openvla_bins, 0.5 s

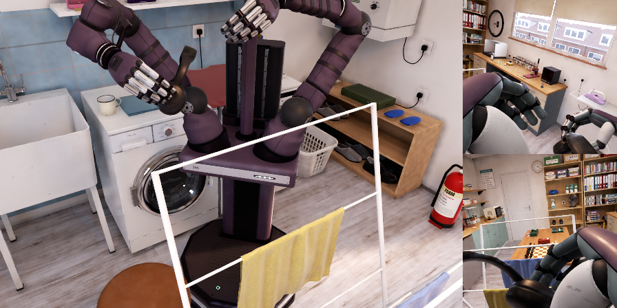R -152 -154 860, 76 53 37, 29 24 -93, 27, tips 13 19 140, 20 60 141, 4 62 140, -12 60 136, -27 58 121. L -11 -310 878, -79 59 16, -5 -32 94, 62, tips 15 -4 140, 21 -81 140, 4 -81 141, -12 -82 136, -28 -84 121. Camera 1667, 1 -84 -54

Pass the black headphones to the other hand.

138 86 89 161 176 132 29 129 128 128 128 128 128 128 128 128 128 127 127 128 128 128 108 127 134 119 137 133 138 128 128 128 128 128 128 128 128 128 128 128 128 128 128 128
